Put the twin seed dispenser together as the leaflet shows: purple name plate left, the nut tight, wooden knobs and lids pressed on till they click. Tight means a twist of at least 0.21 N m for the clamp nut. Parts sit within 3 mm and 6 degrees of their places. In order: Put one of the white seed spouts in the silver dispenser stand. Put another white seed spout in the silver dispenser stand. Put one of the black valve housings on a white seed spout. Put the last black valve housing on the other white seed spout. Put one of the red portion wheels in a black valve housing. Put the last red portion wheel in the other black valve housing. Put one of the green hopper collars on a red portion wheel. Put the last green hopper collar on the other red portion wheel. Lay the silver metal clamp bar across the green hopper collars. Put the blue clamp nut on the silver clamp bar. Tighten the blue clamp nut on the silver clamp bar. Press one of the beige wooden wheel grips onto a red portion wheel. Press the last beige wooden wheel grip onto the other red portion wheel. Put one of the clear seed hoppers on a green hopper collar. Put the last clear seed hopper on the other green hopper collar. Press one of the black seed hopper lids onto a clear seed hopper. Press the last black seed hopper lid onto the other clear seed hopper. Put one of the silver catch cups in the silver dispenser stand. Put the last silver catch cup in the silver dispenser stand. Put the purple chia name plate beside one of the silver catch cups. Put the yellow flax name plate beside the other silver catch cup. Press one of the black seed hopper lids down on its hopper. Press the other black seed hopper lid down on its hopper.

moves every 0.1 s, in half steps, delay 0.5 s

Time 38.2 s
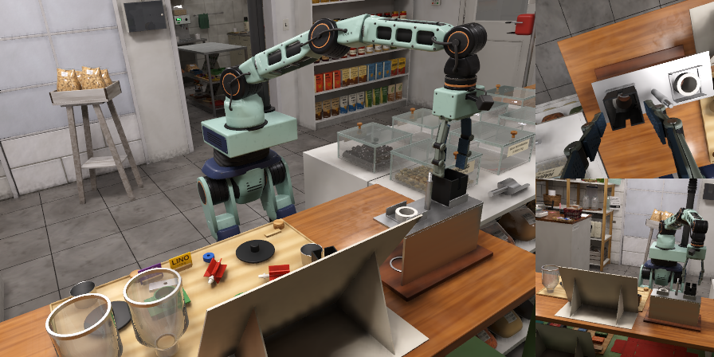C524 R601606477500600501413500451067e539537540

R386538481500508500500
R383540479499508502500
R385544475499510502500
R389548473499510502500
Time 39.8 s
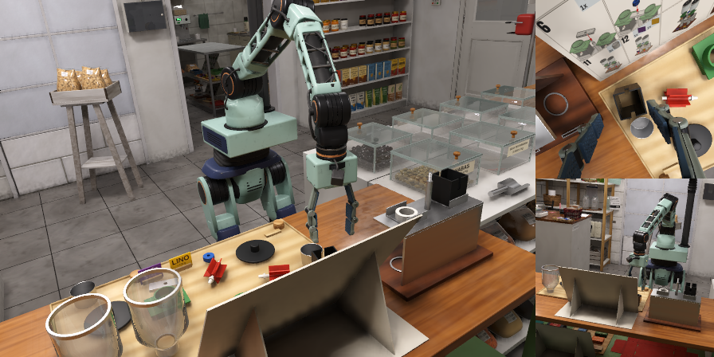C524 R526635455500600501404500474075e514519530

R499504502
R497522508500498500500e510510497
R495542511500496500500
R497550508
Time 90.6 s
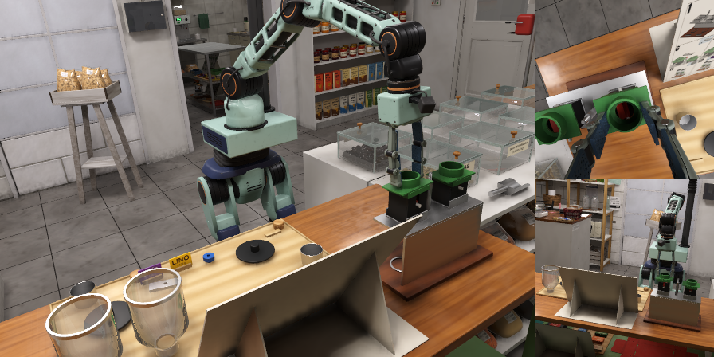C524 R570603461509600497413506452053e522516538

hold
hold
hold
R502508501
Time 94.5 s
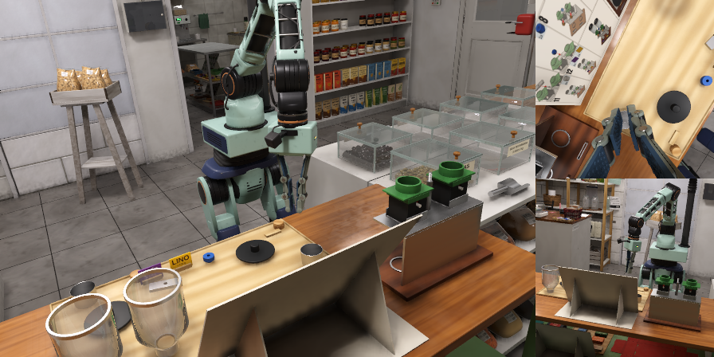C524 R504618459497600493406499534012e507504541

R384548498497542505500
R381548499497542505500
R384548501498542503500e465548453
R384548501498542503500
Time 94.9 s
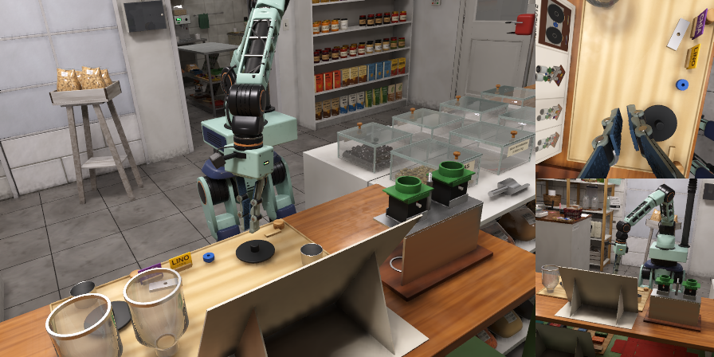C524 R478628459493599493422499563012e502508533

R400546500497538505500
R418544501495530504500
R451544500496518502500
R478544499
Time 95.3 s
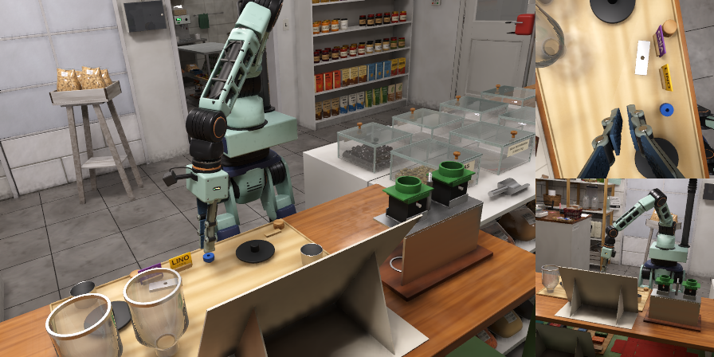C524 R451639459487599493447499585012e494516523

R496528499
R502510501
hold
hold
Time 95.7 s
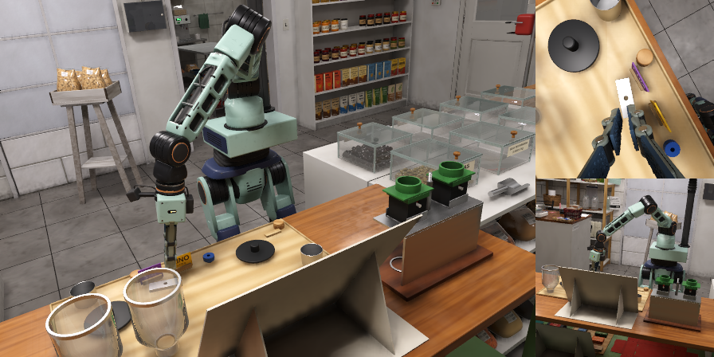C524 R429650459484599496474500596012e485527514

R489512495500502500500
R479522495
R482522497
R495512497
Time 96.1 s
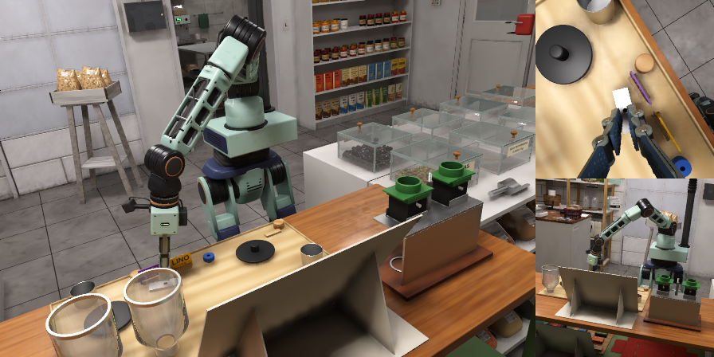C524 R426656459483599496476500597012e483531512

R502506501
R504502501
R516502499
R526502498
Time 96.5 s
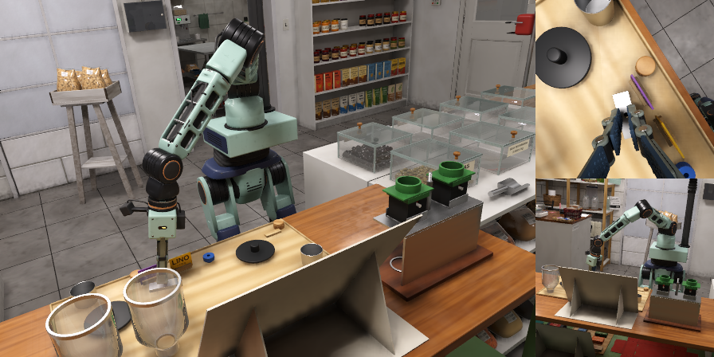C524 R423659458483599496477500597012e481533510

R518502498
R504500501
R500494500
R502486501500500500534
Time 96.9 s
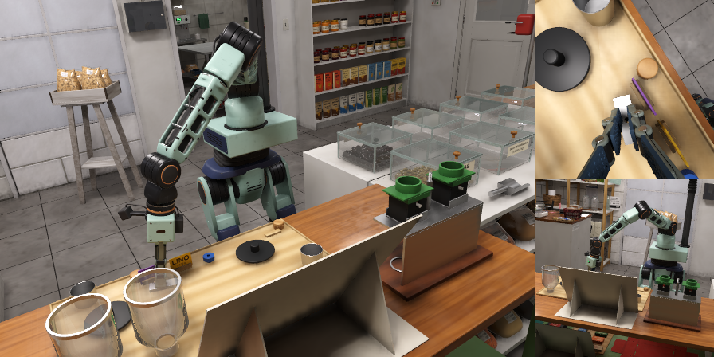C524 R423660458483598496477500597012e481534510

R510480503
R518478503
R513486502
hold
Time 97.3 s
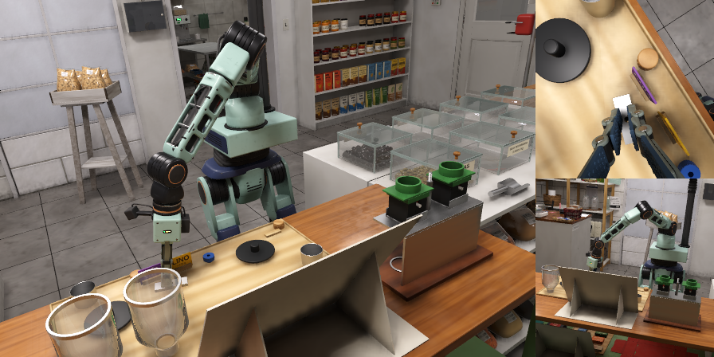C524 R426660458483598496477500597012e483534510

R500500500
hold
hold
R498522499
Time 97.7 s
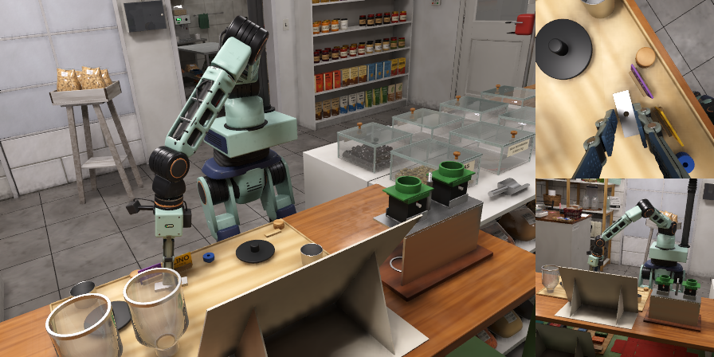C524 R429657458483598496477500597036e485531512

R497540500500500500460
R499530502500500500460
R500508500500500500460
R502500501500500500465
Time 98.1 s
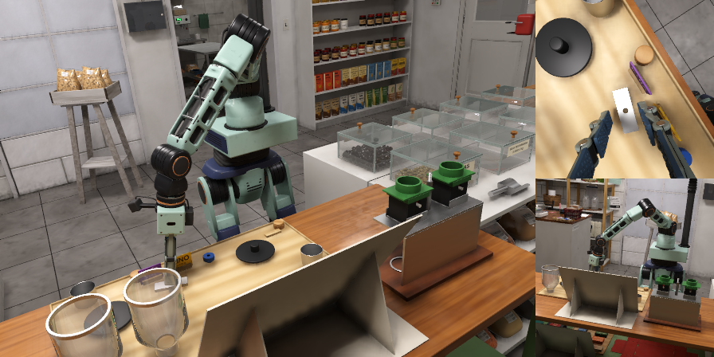C524 R429656459483598496477500597046e485531512

hold
hold
hold
R500500500
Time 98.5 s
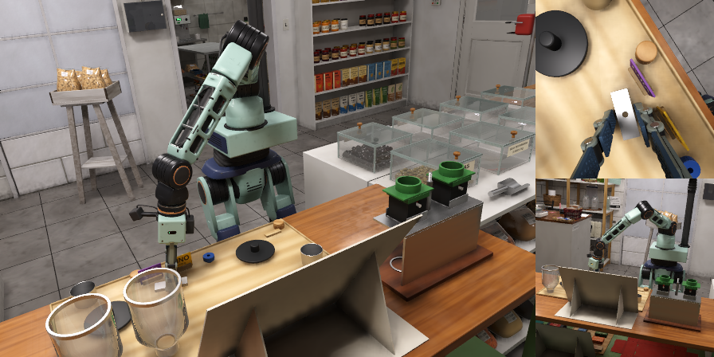C524 R429662459483598496477500597029e484534511

hold
hold
R503472500
R510446500
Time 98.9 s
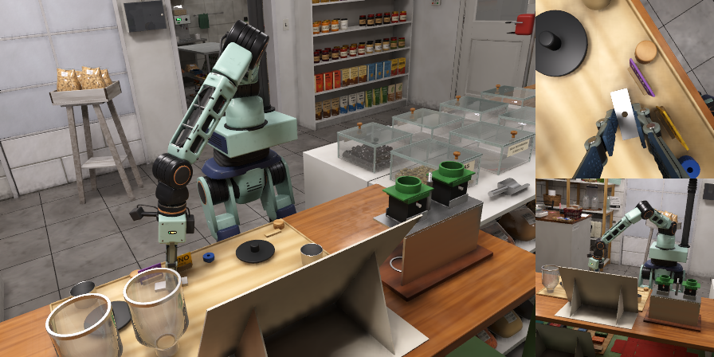C524 R429662459483598496477500597027e484534510

R532444503498498499500
R560458506498496499500
R587460505499494502500
R607454507499492502500e576462544
R616450509498492499500e576462551
R619450508497492498500
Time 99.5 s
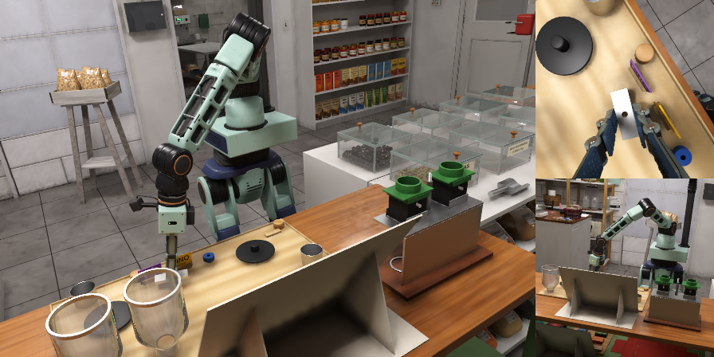C524 R431654459483598495477501597027e486530513

R619452508497492498500
R619450508498492499500
R619450508498492499500
R621450509498492499500
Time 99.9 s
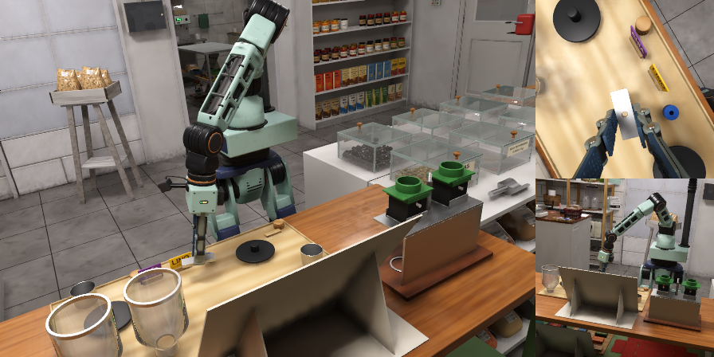C524 R451644460483598492472503596027e498521521

R619450508496492499500
R617450507496492499500
R619450508498492499500
R617450507498492499500
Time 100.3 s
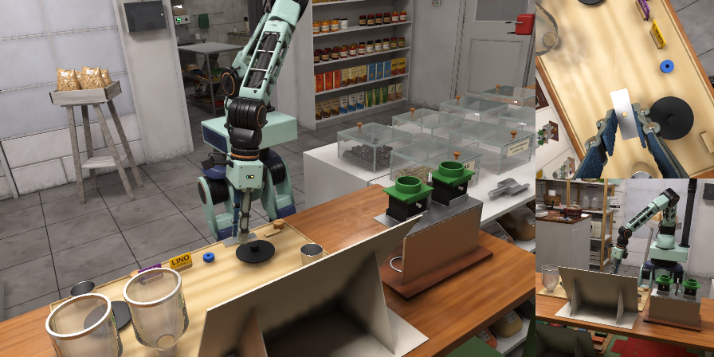C524 R477633462485598489466505594027e512513534

R619452508497492498500
R618450510497492498500
R619448508497492498500e529506538
R619450508497492498500
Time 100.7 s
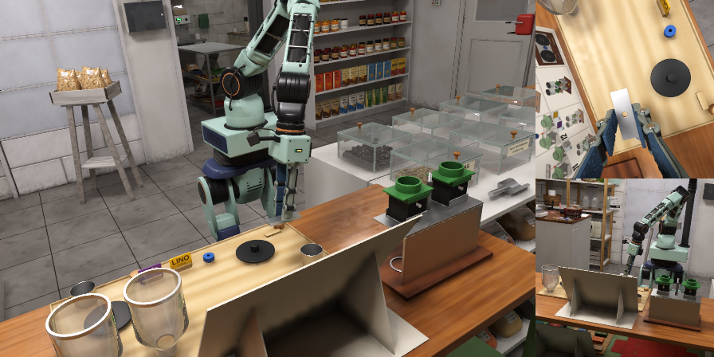C524 R504622464486598485460508591027e522508548

R619452508497492498500
R616450509497492498500
R616450509497490498500
R619452508497490498500
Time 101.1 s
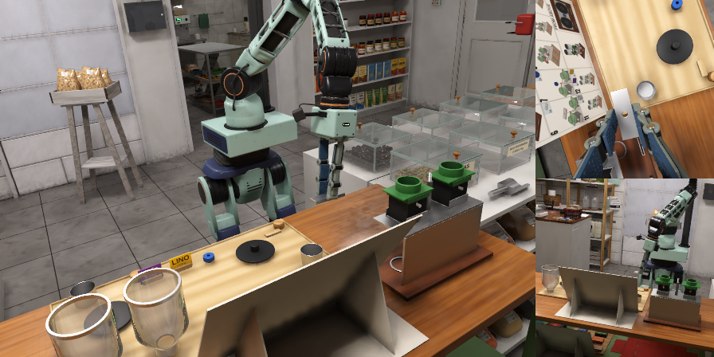C524 R530611466488598482455511589027e528507558

R613454506497492498500
R606462506497492498500
R581486506497494498500
R555514502497496498500
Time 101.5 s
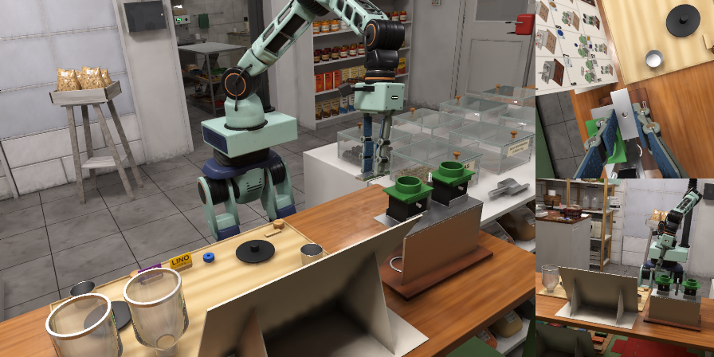C524 R556600468490597479450514585027e534510564

R533538501
R514548500
R503532500
hold
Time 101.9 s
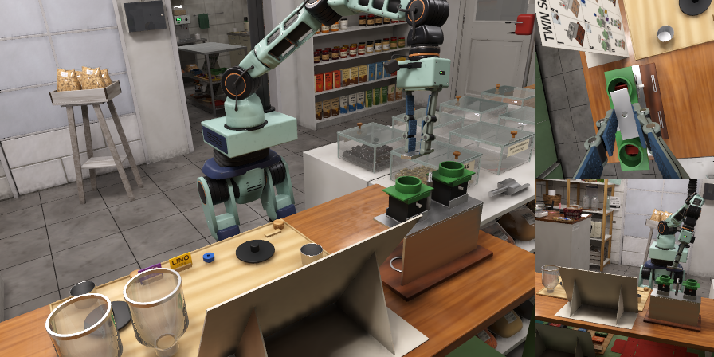C524 R580590470492597476444516582027e540516563

hold
hold
R500508500
R498516499
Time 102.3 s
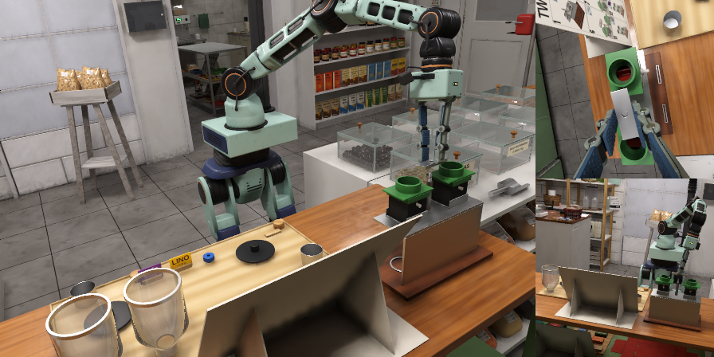C524 R586599471493597475444517581027e544522562

R497516500
R499510502
R503504500
R502502497502500501500
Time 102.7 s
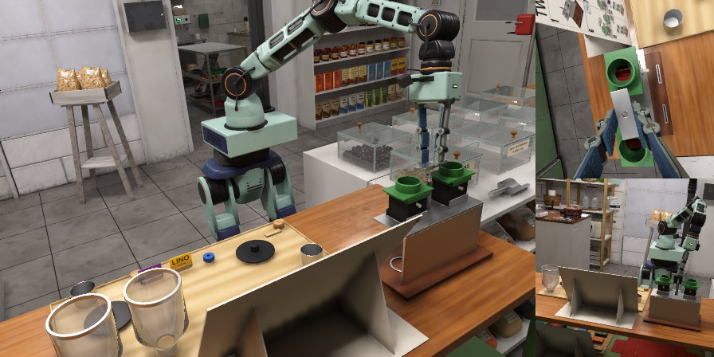C524 R586599471493597475444517581027e543521562

R501502496
R501502498505500503500
R504502498511500505500
R503504495516500509500
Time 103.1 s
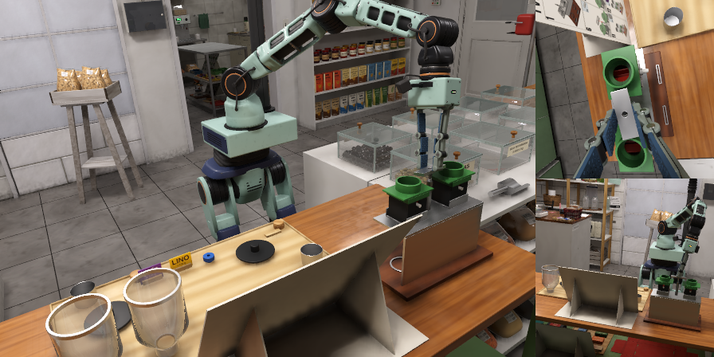C524 R586602471493597475444517581027e544522562

R502506497519500508500
R501508498517500507500
R500506500509500504500
hold
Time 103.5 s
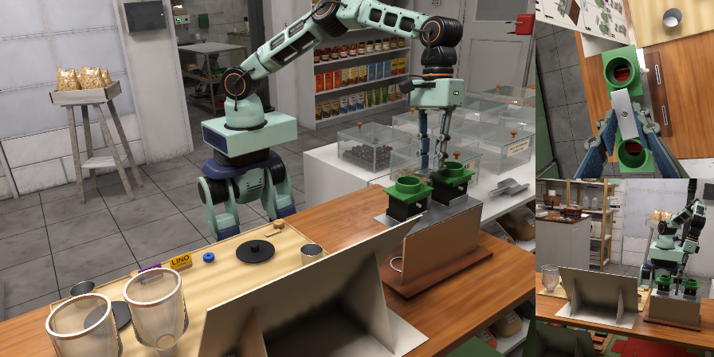C524 R586602470491597478443514581027e544524560

hold
R498510499
R495520497
R495520497
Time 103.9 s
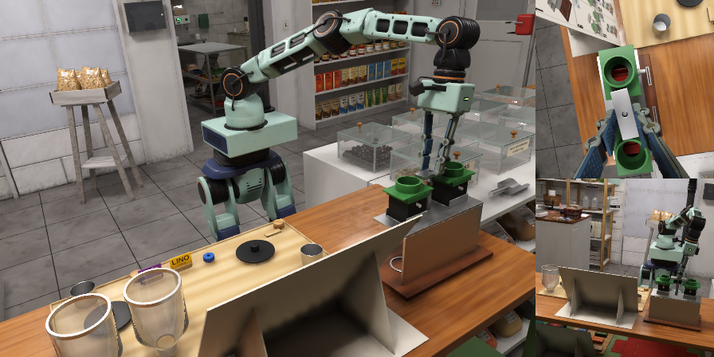C524 R587603469485598489443500582027e543534547

R498512499
R498506499
hold
hold
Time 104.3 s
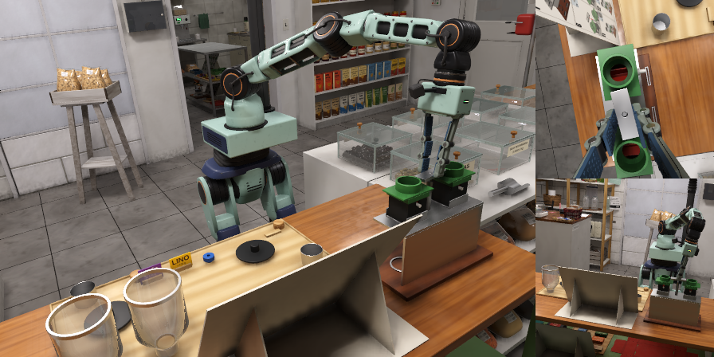C524 R586605469485598490443500582027e543536546

R498500499
R500498500
hold
R502498501
hold
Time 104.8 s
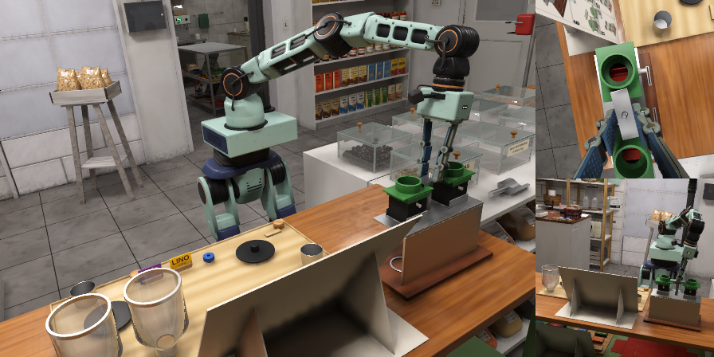C524 R586607469485598490443500582027e544536547

hold
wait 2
R502500501500498503500
R502500501499498504500
hold
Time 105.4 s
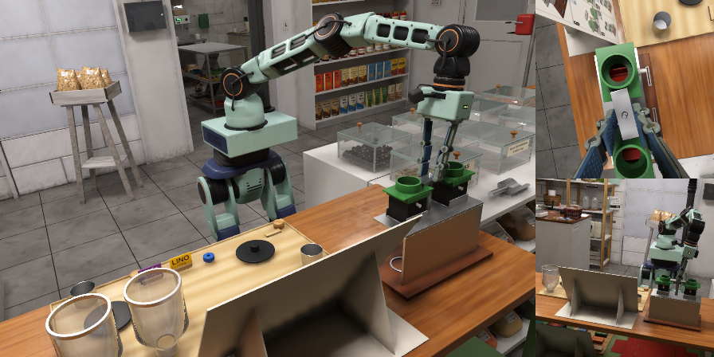C524 R586607469485598490443500582027e544536547

hold
R500500500500500497500
R498500499501500496500
hold
hold
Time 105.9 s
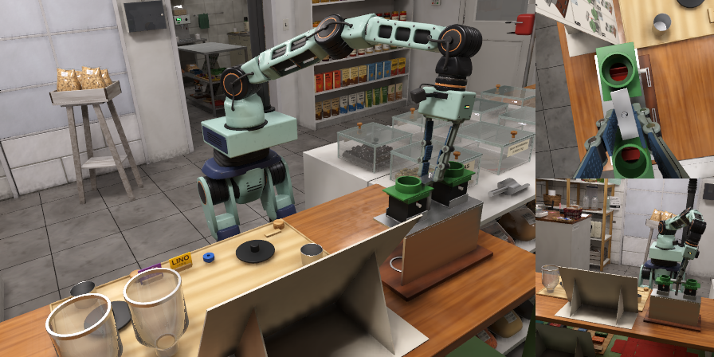C524 R587607469483598489442499582027e544537546

hold
R500498500
R500498500501500498500
hold
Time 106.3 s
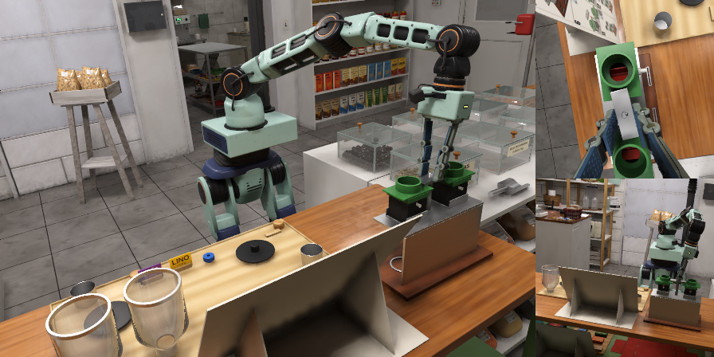C524 R586607469485598489442500582027e544536547

R500500500
hold
hold
R500500500500500500510
R500500500500500500509
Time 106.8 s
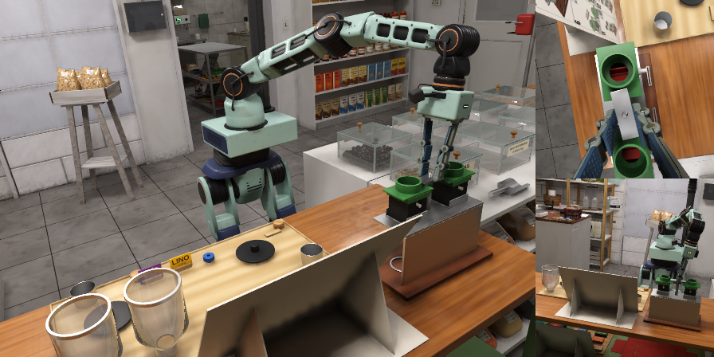C524 R587607469486598490442500582027e544536547

hold
hold
hold
hold
R497466500500502500500
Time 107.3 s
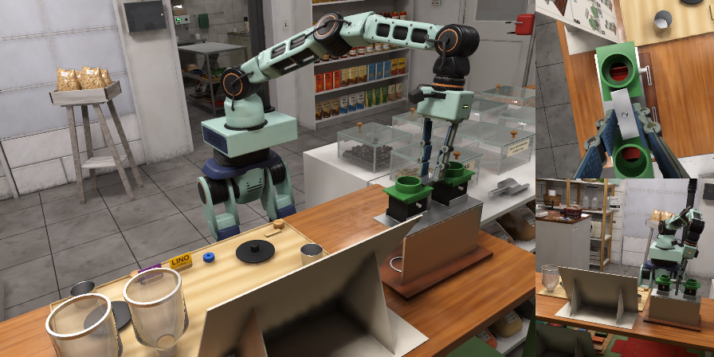C524 R587607469486599490442500582032e544536547

R494436501500504500511
R479432502498510499500
R462448505500520497500e492462519
R443476508500534497500e494456530
R424502510500544497500e492450536
R413522512501548498500
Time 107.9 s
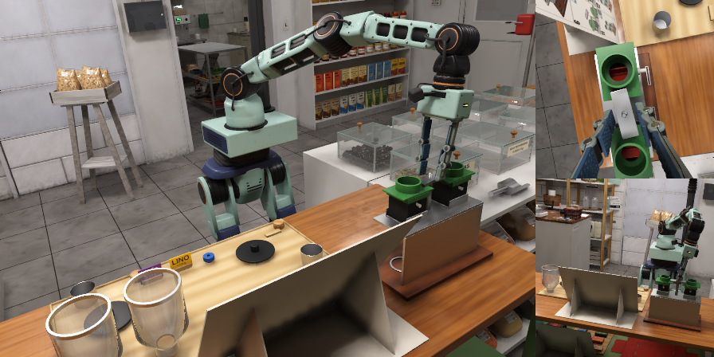C524 R586604469486598490443500582036e543535546

R408530513501552496500
R406534512501554496500
R405534514500554497500
R404536511501554498500
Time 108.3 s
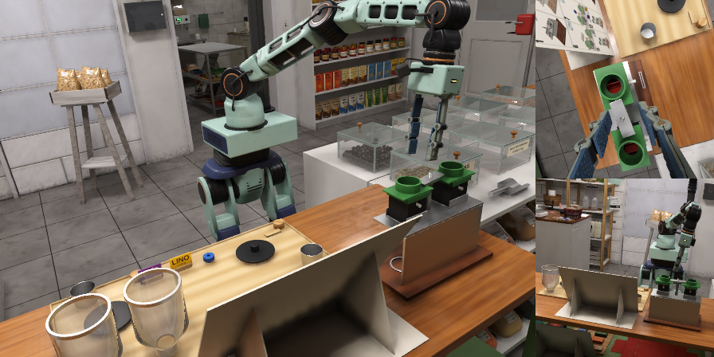C524 R578593470486599492457502590047e541527550

R406536512501554498500
R404536511500554497500e493490503
R404536511500554497500
R404536511498554499500
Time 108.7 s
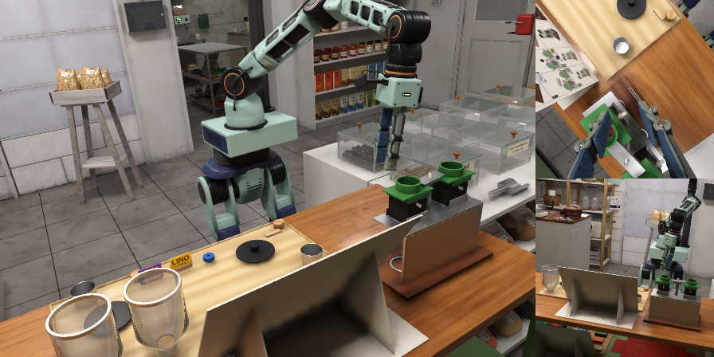C524 R559599473487599497494502600047e538517556

R405538509498554499500
R404540511498554499500
R405542509498554499500
R405542506497554498500
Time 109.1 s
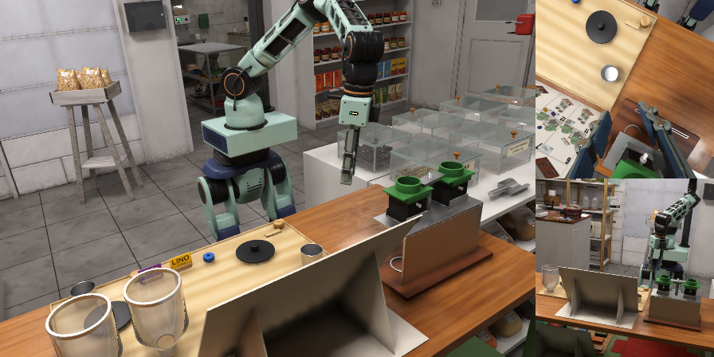C524 R537607475490599502535501594047e535513558

R407542507496552499500
R404542508497554500500
R405544506497554500500e487524456
R406546505496552499500e483526454
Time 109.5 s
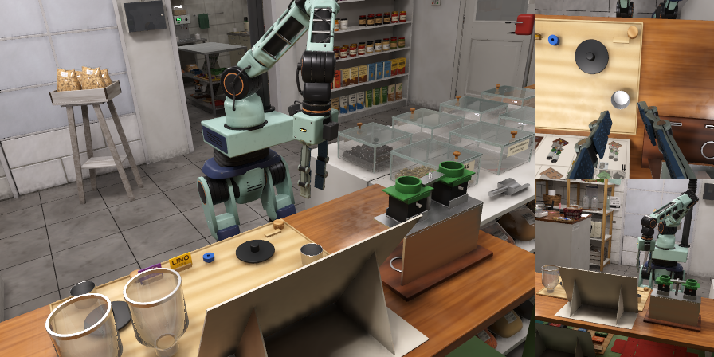C524 R516616478493600505570501571047e533513555

R408544506496552499500e477526452
R405546506496554499500
R405546506496554499500
R406546505497552500500
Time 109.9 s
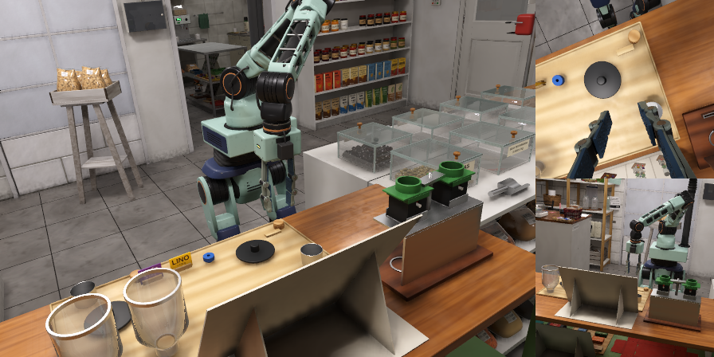C524 R495625479496600505593501537047e529515547

R408544506497552500500
R421542505496544502500
R436542504496536502500
R459544503497524500500e479534468
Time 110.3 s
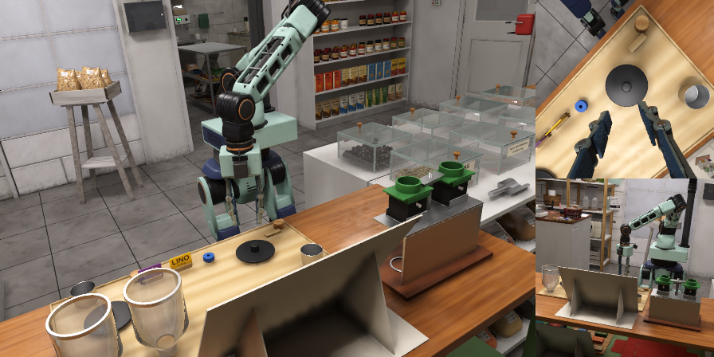C524 R472637481500600503600501491047e522522533

R483544500
R496528499499502502500
R500508500
hold
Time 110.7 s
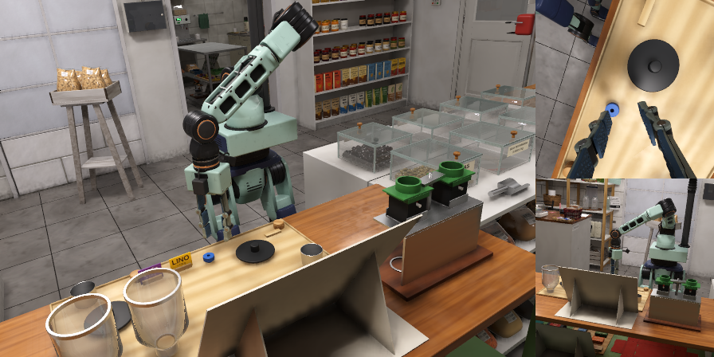C524 R455645482500600501591500459047e515528524

R500500500
R500504500
R499524502
R498542503
